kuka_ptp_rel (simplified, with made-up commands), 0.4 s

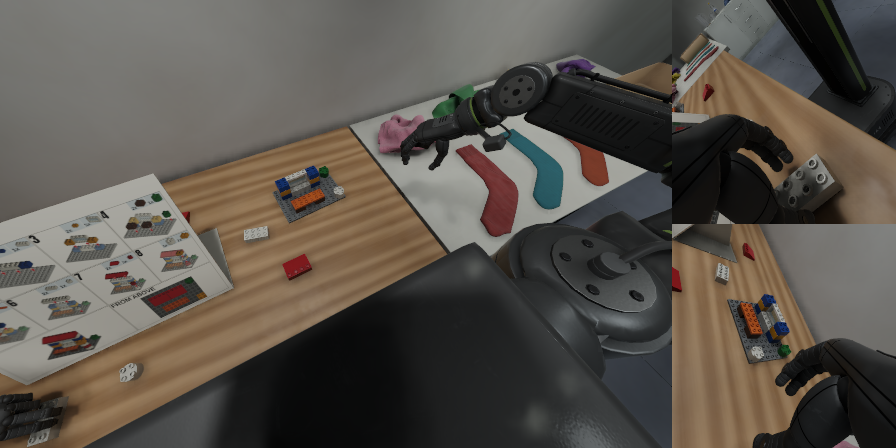R joints 83 106 -84 126 106 -54 -25, 365 -368 192, 0 0 -100, 76 65 0, 44, tips 13 11 104, 20 68 105, 5 68 105, -9 34 55, -18 32 50. L joints 61 98 -95 89 131 -75 -127, 258 501 34, -1 0 -100, 19 98 0, 44, tips 13 -11 104, 20 -67 105, 5 -68 106, -9 -34 55, -18 -33 50. Torso joints 666. Base. Camera 111 -30 560, 45 -23 -86, -45 -90 0

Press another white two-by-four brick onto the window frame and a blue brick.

L: PTP_REL {A1 -0.46, A2 -0.61, A3 -0.48, A4 -0.63, A5 0.35, A6 0.68, A7 -0.67}
